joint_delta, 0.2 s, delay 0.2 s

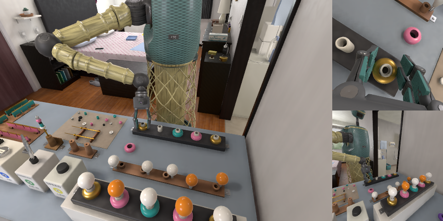R joints 74 55 70 132 25 71 92, 588 -172 56, 54 2 -84, 4 -100 0, 51. Torso joints 784. Camera 1251 -50 656, -79 0 -61, 1 100 -1

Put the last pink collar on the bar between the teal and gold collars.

R500499500499500500500528
